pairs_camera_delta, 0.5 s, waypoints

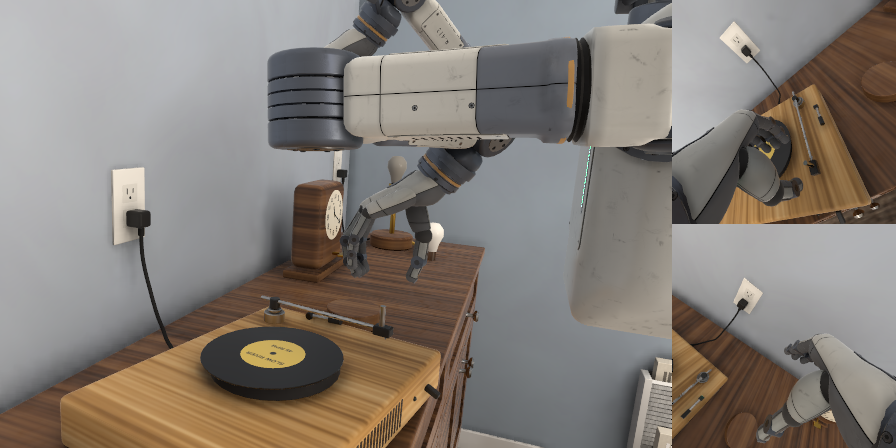R -15 -170 849, -6 98 19, -94 -12 32, 96, tips 15 -12 123, 21 106 124, 4 106 125, -13 107 122, -28 104 102. L 68 59 706, -7 98 18, 94 12 -32, 51, tips 15 -14 124, 21 -80 125, 4 -80 125, -13 -81 121, -28 -83 109. Camera 367, 6 -98 -19

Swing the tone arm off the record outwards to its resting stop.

R: position x=+0 y=+0 z=+0 | L: position x=-9 y=-53 z=-50 rotation rx=+0.1 ry=-0.1 rz=+0.0 grip=+1 thumb thumb_x=+0 thumb_y=+0 thumb_z=+0 index index_x=+0 index_y=+0 index_z=+0 middle middle_x=+0 middle_y=+0 middle_z=+0 ring ring_x=+0 ring_y=-1 ring_z=+0 little little_x=+0 little_y=-1 little_z=+0
